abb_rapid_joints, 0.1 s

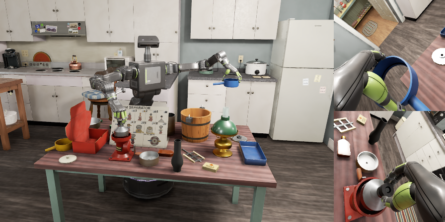R joints 69 74 -64 70 90 -58 -13, 534 -543 237, -1 0 -100, 100 10 -1, 27, tips 13 25 124, 25 66 125, 5 67 125, -10 43 56, -22 42 51. L joints 97 51 -72 73 60 -87 43, 612 406 398, -1 0 -100, -89 -45 0, 96, tips 16 19 120, 21 -110 122, 5 -109 125, -12 -105 122, -28 -103 103. Torso joints 431. Base. Camera 1826 -1192 748, -75 59 -30, 61 79 1
T_ROB_R: MoveAbsJ [68.8,74.0,-63.6,70.1,90.3,-57.5,-13.0], vmax, fine, tool0;
T_ROB_R: g_MoveTo 26.6;
T_ROB_R: Set_thumb [13.5,25.2,124.1];
T_ROB_R: Set_index [24.7,66.4,125.1];
T_ROB_R: Set_middle [5.5,67.2,125.0];
T_ROB_R: Set_ring [-10.0,43.2,55.8];
T_ROB_R: Set_little [-22.0,42.2,50.6];
T_ROB_L: MoveAbsJ [96.6,51.2,-71.9,72.7,60.4,-87.2,43.2], vmax, fine, tool0;
T_ROB_L: g_MoveTo 96.0;
T_ROB_L: Set_thumb [15.7,18.9,119.9];
T_ROB_L: Set_index [21.3,-110.1,121.5];
T_ROB_L: Set_middle [4.7,-108.8,124.8];
T_ROB_L: Set_ring [-11.9,-105.1,122.1];
T_ROB_L: Set_little [-28.4,-102.8,103.2];
Set_torso [430.6];
Set_base [0.0,0.0,0.0];

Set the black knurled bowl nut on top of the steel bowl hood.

T_ROB_R: MoveAbsJ [69.5,75.2,-66.1,78.8,71.7,-57.9,20.9], vmax, fine, tool0;
T_ROB_R: g_MoveTo 12.0;
T_ROB_R: Set_thumb [18.3,55.0,114.1];
T_ROB_R: Set_index [22.4,52.0,121.0];
T_ROB_R: Set_middle [5.4,53.6,120.0];
T_ROB_R: Set_ring [-10.4,42.6,56.0];
T_ROB_R: Set_little [-21.4,41.8,50.9];
T_ROB_L: MoveAbsJ [96.6,51.1,-71.9,72.6,60.4,-87.2,43.1], vmax, fine, tool0;
T_ROB_L: Set_thumb [12.7,4.9,122.9];
T_ROB_L: Set_index [20.3,-92.0,126.4];
T_ROB_L: Set_middle [4.7,-95.8,126.8];
T_ROB_L: Set_ring [-10.9,-99.1,124.1];
T_ROB_L: Set_little [-28.4,-102.5,103.5];
Set_base [0.0,0.1,0.0];
